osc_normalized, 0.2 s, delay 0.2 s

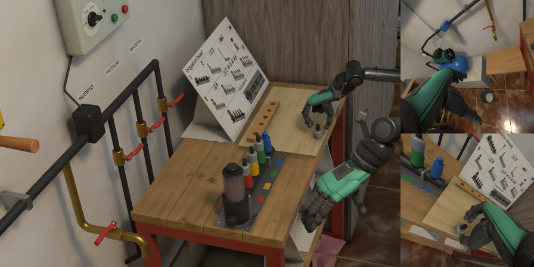R 360 -435 822, 2 0 -100, 88 -47 2, 37, tips 15 21 124, 23 73 125, 6 73 125, -10 40 66, -22 39 60. L 428 305 1075, 0 0 -100, -99 -17 0, 96, tips 15 12 123, 21 -106 124, 4 -106 125, -13 -107 122, -28 -104 102. Base. Camera 594 1346 1970, 7 -84 -54, -99 -1 -11

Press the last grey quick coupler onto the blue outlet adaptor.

[0.001, 0.001, -0.028, 0.000, 0.000, 0.000, 0.22, 0.000, 0.000, 0.000, 0.000, 0.000, 0.000, 0.000, 0.000, 0.000, 0.000, 0.000, 0.000, 0.000, 0.000, 0.000, 0.000, 0.000, 0.000, 0.000, 0.000, 0.000, -1.00, 0.000, 0.000, 0.000, 0.000, 0.000, 0.000, 0.000, 0.000, 0.000, 0.000, 0.000, 0.000, 0.000, 0.000, 0.000, 0.000, 0.000, 0.000]
